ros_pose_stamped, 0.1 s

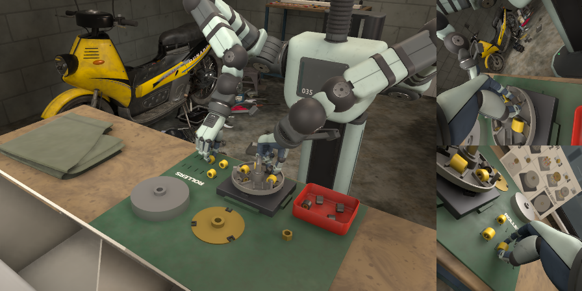R 465 -164 25, 1 -2 -100, 100 0 1, 6, tips 13 26 104, 13 52 105, 5 37 62, -8 34 55. L 475 22 66, 6 -4 -100, 50 87 -1, 5, tips 12 -26 104, 13 -51 106, 5 -36 62, -9 -34 55. Base. Camera 1122 312 519, -72 -49 -49, -57 82 1
right_pose: {position: {x: 0.4653, y: -0.1636, z: 0.0247}, orientation: {x: 0.708, y: 0.706, z: -0.005, w: 0.010}}
right_gripper: {position: 0.0055}
right_thumb: {thumb_x: 0.0129, thumb_y: 0.0265, thumb_z: 0.1042}
right_index: {index_x: 0.0134, index_y: 0.0524, index_z: 0.1049}
right_middle: {middle_x: 0.0054, middle_y: 0.0368, middle_z: 0.0623}
right_ring: {ring_x: -0.0085, ring_y: 0.0336, ring_z: 0.0553}
left_pose: {position: {x: 0.4753, y: 0.0224, z: 0.0656}, orientation: {x: 0.257, y: 0.966, z: -0.013, w: 0.033}}
left_gripper: {position: 0.0055}
left_thumb: {thumb_x: 0.0123, thumb_y: -0.0259, thumb_z: 0.1045}
left_index: {index_x: 0.0128, index_y: -0.0515, index_z: 0.1060}
left_middle: {middle_x: 0.0051, middle_y: -0.0365, middle_z: 0.0625}
left_ring: {ring_x: -0.0086, ring_y: -0.0338, ring_z: 0.0552}
base: {forward: 0.0000, left: 0.0000, turn_left: 0.000}

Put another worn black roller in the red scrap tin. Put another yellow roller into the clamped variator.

right_pose: {position: {x: 0.4651, y: -0.1637, z: 0.0253}, orientation: {x: 0.708, y: 0.706, z: -0.005, w: 0.010}}
right_gripper: {position: 0.0000}
right_thumb: {thumb_x: 0.0134, thumb_y: 0.0314, thumb_z: 0.1027}
right_index: {index_x: 0.0138, index_y: 0.0465, index_z: 0.1035}
right_middle: {middle_x: 0.0054, middle_y: 0.0368, middle_z: 0.0613}
right_ring: {ring_x: -0.0085, ring_y: 0.0336, ring_z: 0.0543}
left_pose: {position: {x: 0.4752, y: 0.0227, z: 0.0654}, orientation: {x: 0.257, y: 0.966, z: -0.013, w: 0.033}}
left_gripper: {position: 0.0000}
left_thumb: {thumb_x: 0.0133, thumb_y: -0.0334, thumb_z: 0.1025}
left_index: {index_x: 0.0143, index_y: -0.0436, index_z: 0.1029}
left_middle: {middle_x: 0.0051, middle_y: -0.0365, middle_z: 0.0605}
left_ring: {ring_x: -0.0086, ring_y: -0.0336, ring_z: 0.0545}
base: {forward: 0.0000, left: 0.0001, turn_left: 0.000}
